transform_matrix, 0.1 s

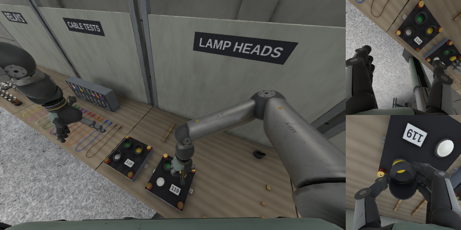R 348 -48 143, -1 0 -100, 1 100 0, 52, tips 0 -36 145, 23 26 147, 0 34 146, -23 24 147. L 425 382 390, -1 0 -100, 17 -98 0, 126, tips 0 76 145, 23 -74 147, 0 -74 147, -23 -74 147. Base. Camera 136 1 801, 69 -1 -73, -1 -100 0
right matrix: -1.000 0.009 -0.006 0.348 0.009 1.000 -0.003 -0.048 0.006 -0.003 -1.000 0.143; gripper: 0.052; thumb: 0.000 -0.036 0.145; index: 0.023 0.026 0.147; middle: 0.000 0.034 0.146; ring: -0.023 0.024 0.147
left matrix: 0.985 0.174 -0.007 0.425 0.174 -0.985 -0.003 0.382 -0.007 0.002 -1.000 0.390; gripper: 0.126; thumb: 0.000 0.076 0.145; index: 0.023 -0.074 0.147; middle: 0.000 -0.074 0.147; ring: -0.023 -0.074 0.147
base: 0.000 0.000 0.000

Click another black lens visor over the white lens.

right matrix: -0.985 0.175 -0.004 0.334 0.175 0.985 0.001 0.001 0.004 0.000 -1.000 0.154; gripper: 0.037; thumb: 0.000 -0.015 0.140; index: 0.023 0.013 0.144; middle: 0.000 0.023 0.145; ring: -0.023 0.012 0.143
left matrix: 0.985 0.174 -0.006 0.425 0.174 -0.985 -0.004 0.382 -0.007 0.003 -1.000 0.390
